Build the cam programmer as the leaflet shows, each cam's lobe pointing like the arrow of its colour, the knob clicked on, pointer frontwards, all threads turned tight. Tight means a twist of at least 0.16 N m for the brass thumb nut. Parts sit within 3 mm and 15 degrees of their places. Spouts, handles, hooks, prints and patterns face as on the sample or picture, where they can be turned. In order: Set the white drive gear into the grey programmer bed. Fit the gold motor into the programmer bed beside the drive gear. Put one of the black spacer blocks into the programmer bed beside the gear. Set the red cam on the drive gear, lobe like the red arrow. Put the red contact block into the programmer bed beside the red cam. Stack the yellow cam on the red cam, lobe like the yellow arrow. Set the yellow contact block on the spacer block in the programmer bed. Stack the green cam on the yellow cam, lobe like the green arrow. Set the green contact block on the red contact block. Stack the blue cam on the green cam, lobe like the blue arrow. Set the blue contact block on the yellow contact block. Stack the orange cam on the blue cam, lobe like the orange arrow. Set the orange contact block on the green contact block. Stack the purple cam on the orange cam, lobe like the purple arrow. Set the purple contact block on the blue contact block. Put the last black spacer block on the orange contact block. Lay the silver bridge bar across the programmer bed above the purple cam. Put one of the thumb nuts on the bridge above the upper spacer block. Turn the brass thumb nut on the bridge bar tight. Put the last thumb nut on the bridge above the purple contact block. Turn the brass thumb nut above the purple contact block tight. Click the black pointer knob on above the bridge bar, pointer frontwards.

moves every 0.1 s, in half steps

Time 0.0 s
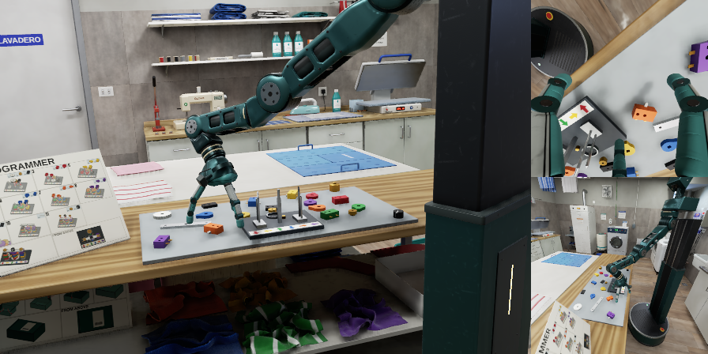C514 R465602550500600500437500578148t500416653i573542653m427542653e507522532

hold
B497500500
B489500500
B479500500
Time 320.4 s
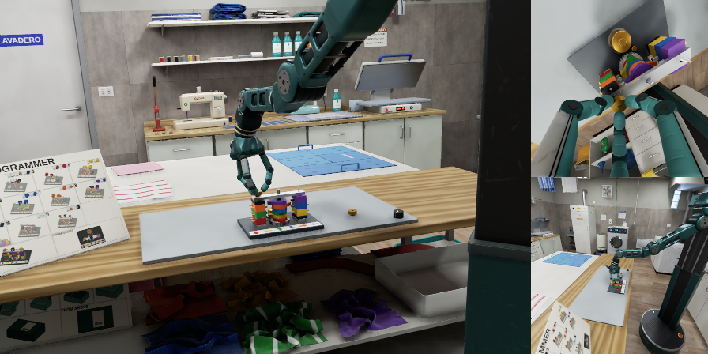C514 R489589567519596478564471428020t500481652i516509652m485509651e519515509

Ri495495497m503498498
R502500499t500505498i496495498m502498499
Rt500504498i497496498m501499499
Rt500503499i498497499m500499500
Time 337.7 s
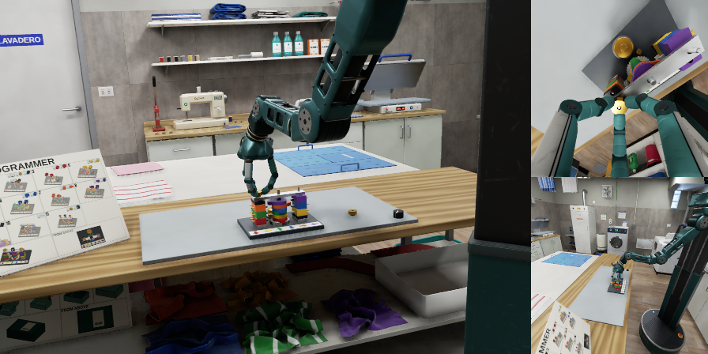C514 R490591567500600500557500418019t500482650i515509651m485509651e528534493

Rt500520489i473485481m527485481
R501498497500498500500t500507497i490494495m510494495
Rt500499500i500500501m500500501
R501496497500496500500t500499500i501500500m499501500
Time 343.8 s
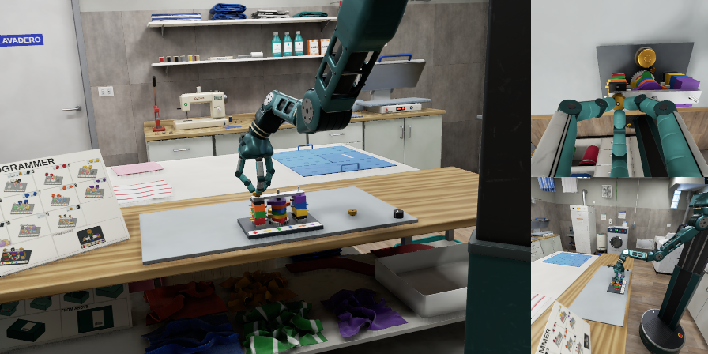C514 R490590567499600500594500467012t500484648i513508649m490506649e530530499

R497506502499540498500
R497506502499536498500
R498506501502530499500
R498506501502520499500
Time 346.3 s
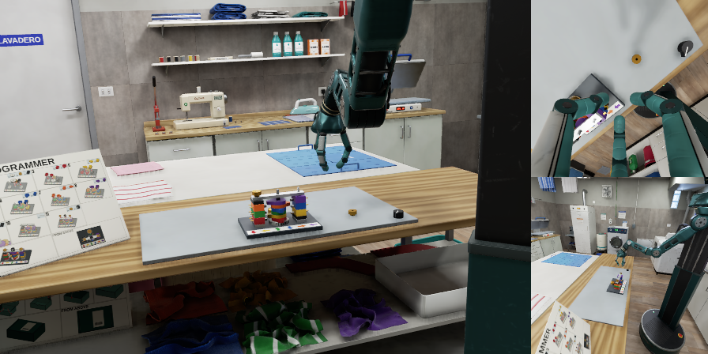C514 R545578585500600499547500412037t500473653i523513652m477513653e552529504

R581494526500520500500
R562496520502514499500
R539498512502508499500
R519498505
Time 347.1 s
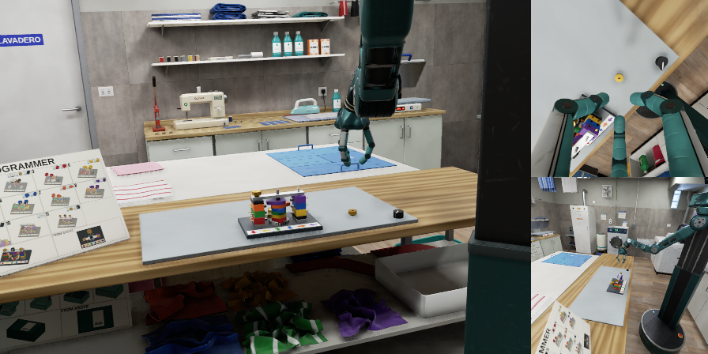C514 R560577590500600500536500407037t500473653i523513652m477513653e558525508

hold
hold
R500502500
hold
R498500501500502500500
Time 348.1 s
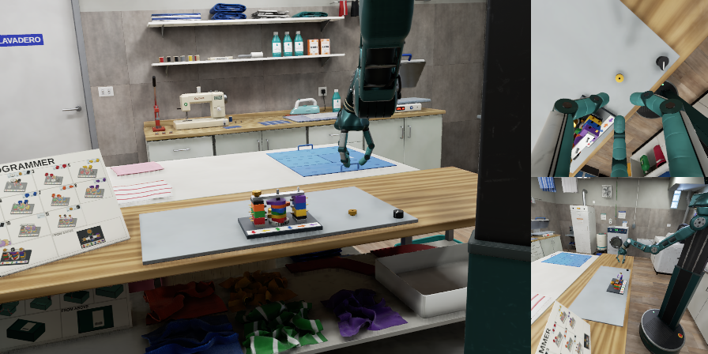C514 R560579590500600500536500407037t500473653i523513652m477513653e558526508

R500542500e500540500
R500550500e500542500
R500550500e500542500
R500542500e500542500
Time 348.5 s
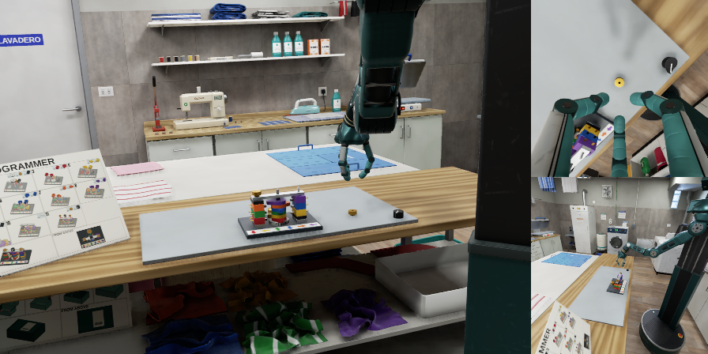C514 R560589590500600500536500407037t500473653i523513652m477513653e558535508

R500540500e500542500
R499542498e500542500
R499540498e500540500
R500538500e500538500
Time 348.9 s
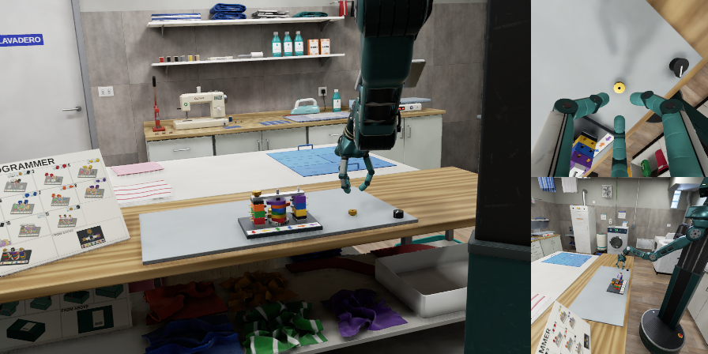C514 R560598590500600500536500407037t500473653i523513652m477513653e558544508

R500536500e500538500
R500536500e500538500
R500532500e500538500
R500520500e501534502
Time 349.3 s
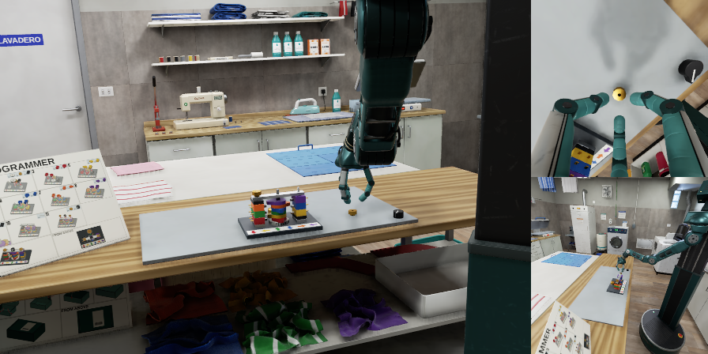C514 R560606590500600500536500407037t500473653i523513652m477513653e558553508

hold
hold
hold
hold
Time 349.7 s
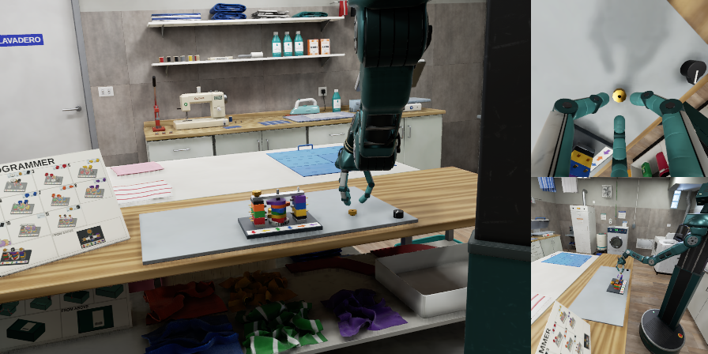C514 R560607590500600500536500407037t500473653i523513652m477513653e558555508

hold
R501518497
R501534497500498500500
R500536500
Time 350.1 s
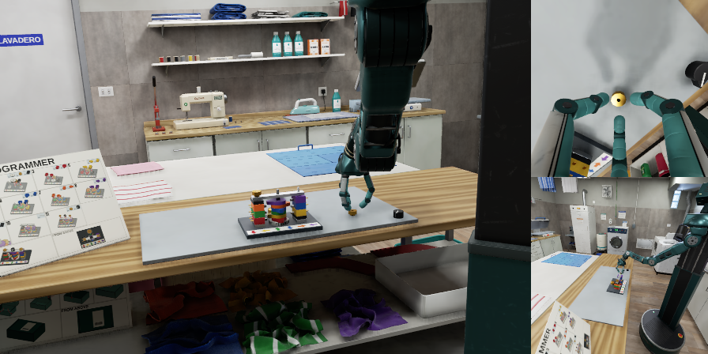C514 R560611589500600500536500407037t500473653i523513652m477513653e558555507

R500530500t500503500i498499500m503498500
R500522500t500506500i496498500m505497500
R500516500i496498500
R500508500t500506500i496498500m505497500
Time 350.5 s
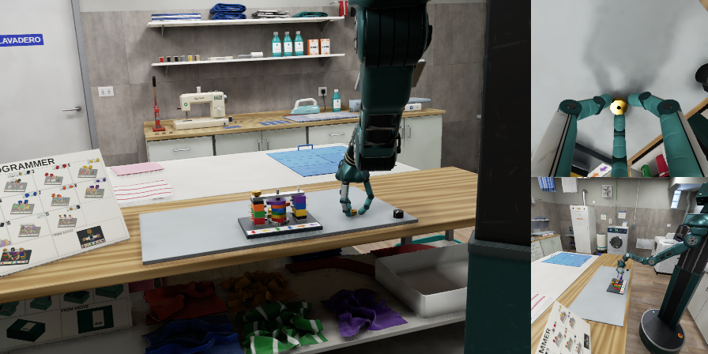C514 R560616590500600500536500407028t500479653i520512652m481511653e558555508

Ri496498500m504498500
R500502500i496498500
Rt500505497i494497497m507496496
Rt500509495i490494494m512493493
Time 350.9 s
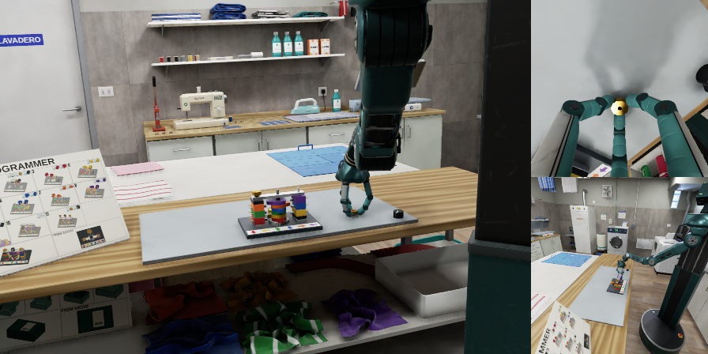C514 R560616590500600500536500407022t500482652i517510652m483510652e558555508

hold
R500498500
R500492500t500511495i488493494m514492493e500492500
R499478498t500513494i486492492m516491491e500478500
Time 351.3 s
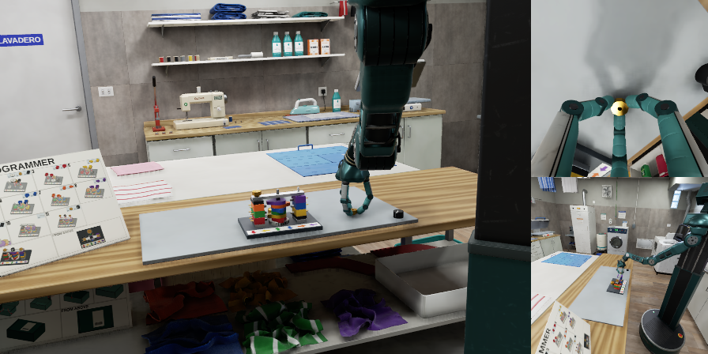C514 R560615590500600500536500407020t500482652i516510651m484509652e558554508

R500464500i485491492e500464500
R500454500t500513494m517490491e500460500
R500448500i485491492e500460500
R499452498e499460498
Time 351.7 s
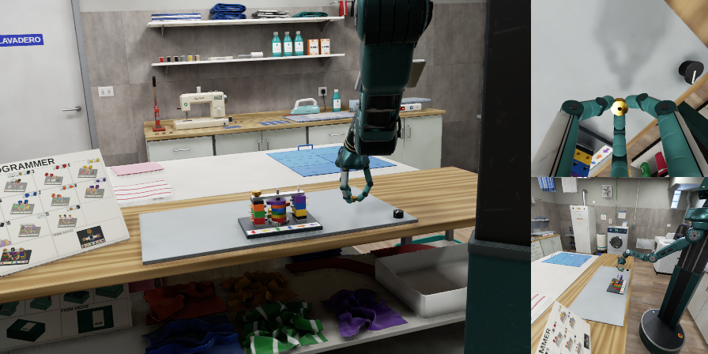C514 R560604590500600500536500407020t500482652i516509651m484509652e558546508

R500458500e500458500
R500460500e500458500
R500460500e500460500
R500460500i486491493m515490491e500462500
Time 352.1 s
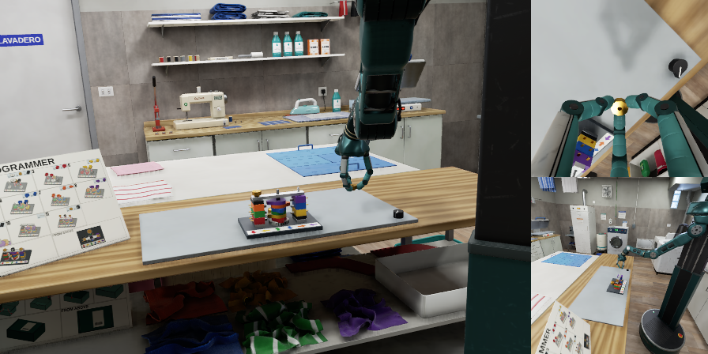C514 R560595590500600500536500407020t500482652i516509651m484509652e558537508

R500462500e500462500
R500462500e500462500
R499464498e500462500
R499470498t500512494i487492492m515490491e500460500
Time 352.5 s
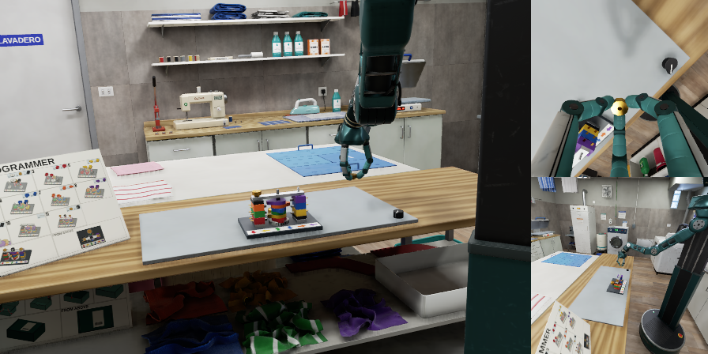C514 R560587590500600500536500407020t500482652i516509651m484509652e558529508

R500484500i487492493m514491492e500470500
R500496500i487492493m514491492
Rm514490491
Ri487492493m514490491
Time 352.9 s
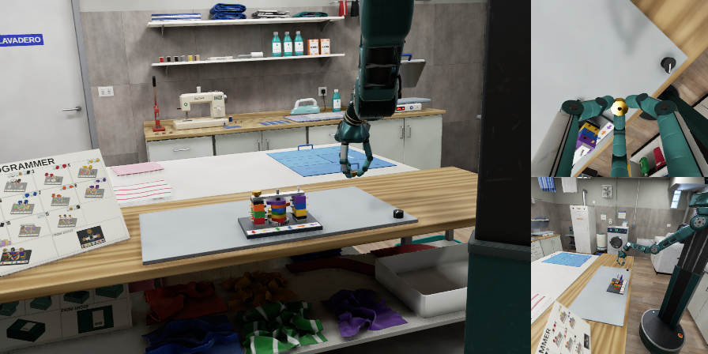C514 R560586590500600500536500407020t500482652i516509651m484509652e558525508

Ri487492493m515490491
Ri487491493m515490491
R491496496500492500500t500513494i487491492m515490491
R474494490500480500500i486491492m515490491
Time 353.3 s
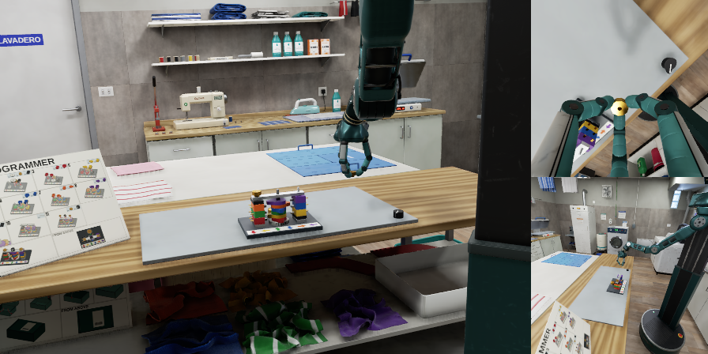C514 R559586589500600500540500409020t500482652i516509651m484509652e558525507

R448492481500460500500i487491492m515490491
R425488473499442498500i487491493m515490491
R408486467499426498500i487491493m515490491
R398486461500416500500t500514493i486490492m516489490
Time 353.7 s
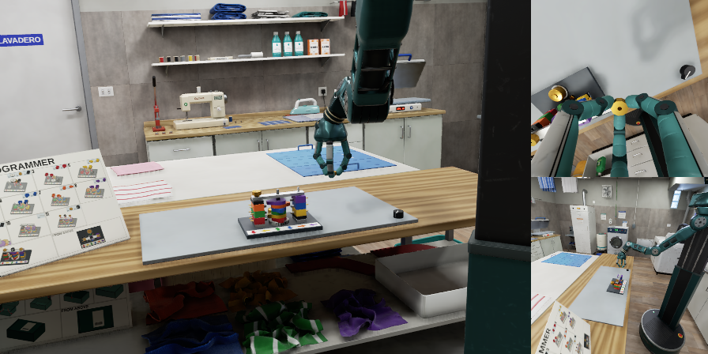C514 R541584583501600500578499438020t500482652i516509651m484509652e553528505

R399486463498416501500t500515492i484489490m518488489
R405490466498422501500t500516492i483489490m518487488
R421496473498436501500i483489490m518487488
R443504480498452501500i483488490m519487488
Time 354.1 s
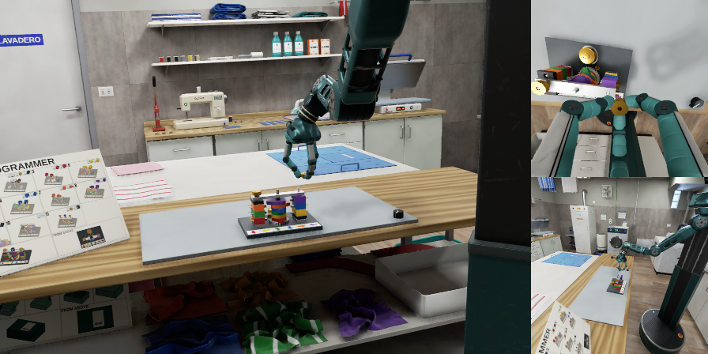C514 R522582576501600500599499487020t500482652i516509651m485509651e545526507

R465506487498470501500i483488489m519487488
R483512494498486501500i483488489m519487488
R494512497i483488489m518487488
R499510498i483488490m519487488
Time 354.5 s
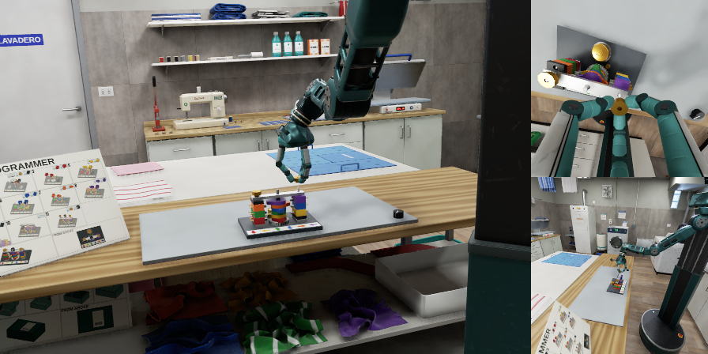C514 R519585574501600500600499497020t500482652i516509651m485509651e543525508

R500506500500500500500i483488490m519487488
Rt500517492i483488490m519487488
Ri483488490m519486488
Ri483488490m519486488
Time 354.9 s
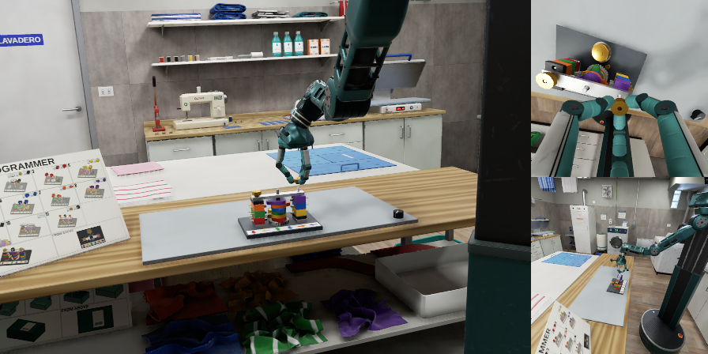C514 R518585574501600500600499497020t500482652i516509651m485509651e543525508

Rt500516492i483488490m518487488
R502502499501500502500t500515492i484488490m518487489
R502506499500500504500i484489490m517487489
R502512499i485489490m517487489
R500516500i485489490m517487489
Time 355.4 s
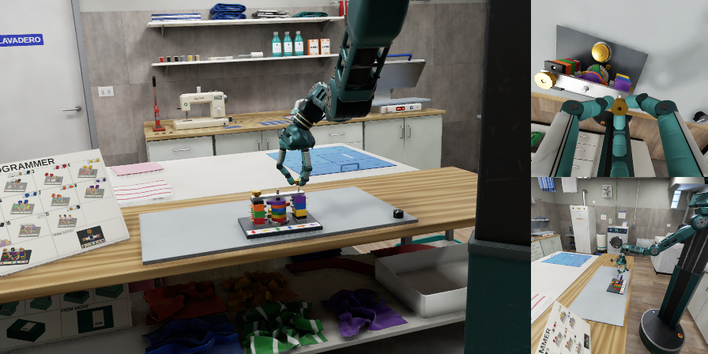C514 R519587574499600500600501497020t500482652i516509651m485509651e544525508

R500518500i484488490m517487489
R500518500t500516492i484488490m518487488
R500514500500512500500i483488490m519486488
R500506500501534502500t500517491i483487489m519486487
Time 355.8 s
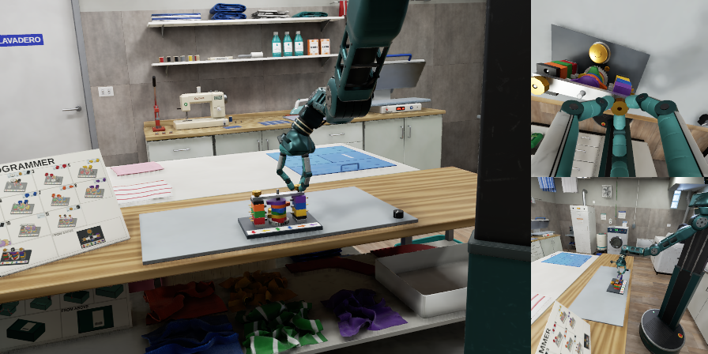C514 R519591574499600500600501494019t500482652i516509651m485509651e544525508

R501500497500560500500i483487489m519486487
R501500497500582500500i483487489m519486487
R501502497500594500500i483487489m518486488
R501500497500598500500i482487489m519486487
